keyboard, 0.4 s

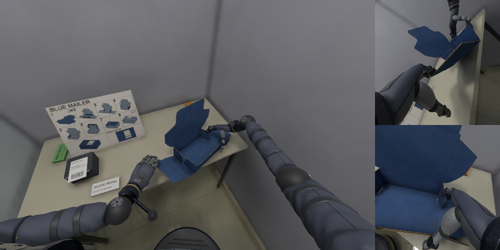R 153 641 482, -37 87 -32, -55 7 83, 96, tips 15 -24 117, 21 117 117, 4 118 118, -13 118 115, -28 115 94. L -169 599 268, -12 86 50, -44 41 -80, 96, tips 15 12 123, 21 -106 124, 4 -106 125, -12 -107 122, -28 -104 102. Base. Camera 703, 0 73 69, 100 0 0

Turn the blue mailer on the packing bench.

R> d2 r1 s6 thumb 0 -3 -2 index 0 3 -3 middle 0 3 -2 ring 0 2 -2 little 0 3 -3
